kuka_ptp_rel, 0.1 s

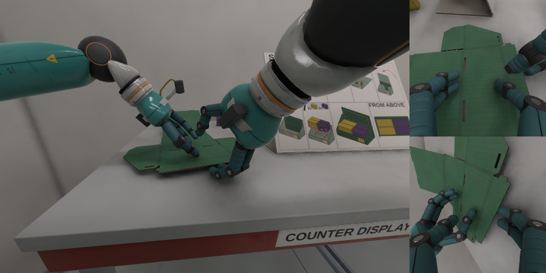R joints 116 51 -105 132 -152 50 92, 446 32 48, 51 51 -69, -49 -49 -72, 67, tips 0 -42 146, 12 42 147, -12 41 146. L joints 61 58 -38 113 -102 61 -107, 508 82 32, 25 -61 -75, -95 -30 -8, 60, tips 0 38 145, 12 -38 146, -12 -40 147. Torso joints 431. Base. Head 7 19. Camera 195 11 159, 94 11 -32, 12 -99 0

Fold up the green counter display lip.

R: GRIP(66.1)
L: GRIP(66.6)
